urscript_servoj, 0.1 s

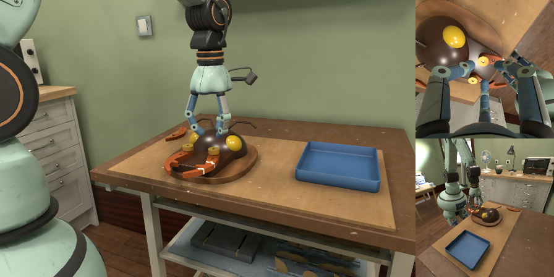R joints 14 12 120 4 40 162, 371 -96 126, 0 0 -100, -100 -2 0, 41, tips 0 -29 147, 24 14 146, -24 14 146. Torso joints 241. Base. Camera -185 -430 331, 80 50 -33, 52 -85 -5
servoj([0.2474, 0.2046, 2.0915, 0.0674, 0.6913, 2.8278])
rq_move(181)
set_thumb([0.000, -0.029, 0.147])
set_index([0.024, 0.014, 0.146])
set_middle([-0.024, 0.014, 0.146])
set_torso([0.241])
set_base([0.000, 0.000, 0.0000])

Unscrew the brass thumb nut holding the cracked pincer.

servoj([0.2458, 0.2116, 2.0936, 0.0677, 0.6819, 2.8399])
rq_move(180)
set_index([0.025, 0.014, 0.146])
set_middle([-0.025, 0.014, 0.146])
